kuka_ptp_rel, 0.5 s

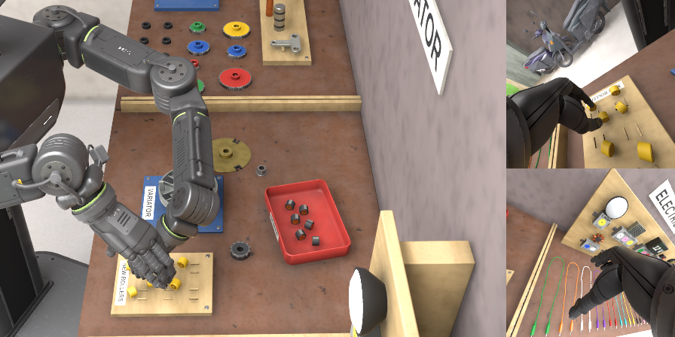R joints 141 54 -120 90 99 -71 32, 561 -308 342, 0 0 -100, 100 0 0, 81, tips 13 -10 103, 18 89 104, 3 90 105, -11 90 102, -24 88 86. L joints 88 -4 -99 59 130 -77 -87, 452 -131 58, 0 0 -100, 79 61 0, 13, tips 12 -21 104, 13 -57 105, 6 -36 62, -8 -34 55, -18 -33 50. Torso joints 633. Base. Camera 979 -905 1235, -27 66 -70, 92 39 1

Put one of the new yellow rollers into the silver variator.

L: PTP_REL {A1 -1.95, A2 -0.24, A3 -0.18, A4 -0.82, A5 -1.36, A6 0.64, A7 -0.89}
L: GRIP(12.6)
